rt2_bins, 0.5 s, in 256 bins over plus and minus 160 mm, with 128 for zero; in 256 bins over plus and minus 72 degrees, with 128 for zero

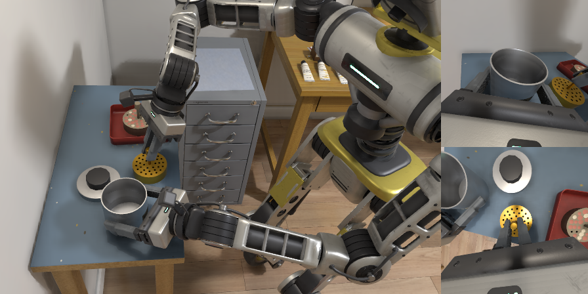R 461 -203 66, 33 2 -94, 5 -100 0, 14. L 557 -102 44, 61 -75 -26, -78 -63 0, 87. Base. Camera 664 349 695, -41 -57 -71, -86 49 10

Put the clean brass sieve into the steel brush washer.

0 150 152 191 128 128 136 254 128 128 128 128 128 128 75 128 128 128
